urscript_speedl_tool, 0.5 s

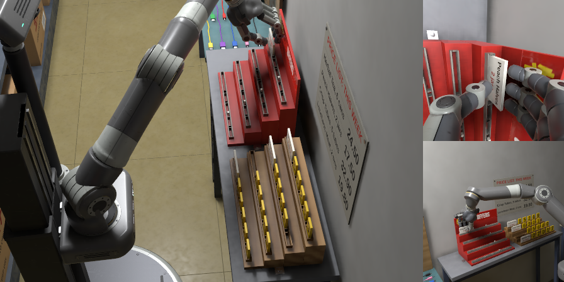R 147 1249 1605, 54 84 5, 84 -54 7, 20, tips 0 -14 179, 30 30 178, 0 30 178, -30 30 178. Camera 1448, -2 73 68, 100 2 0

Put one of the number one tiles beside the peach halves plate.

speedl(in_tool([-0.159, -0.010, -0.048, 0.02, 0.00, 0.00]), a=5)
rq_move(231)
set_thumb([0.000, 0.016, -0.011])
set_index([0.000, 0.000, 0.000])
set_middle([0.000, 0.004, 0.000])
set_ring([0.000, 0.000, 0.000])
